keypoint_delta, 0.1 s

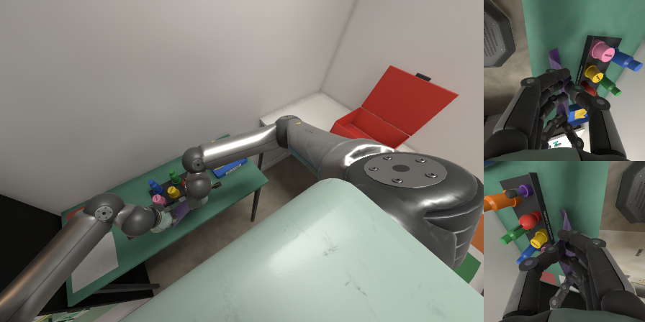R -194 669 279, -30 93 21, 48 34 -81, 0, tips 0 -8 145, 23 -1 145, 0 8 149, -23 -4 145. L -285 672 213, -8 93 35, -57 -33 75, 0, tips 0 8 145, 23 -1 145, 0 -9 148, -23 0 145. Base. Camera 808, 0 82 57, 100 0 0

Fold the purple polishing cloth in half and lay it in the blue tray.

R502483516502501499507503491t500510495i500500500m500489496r500500500 L502483516505503495505501494t500490496i500500500m500509497r500499500 B500500500
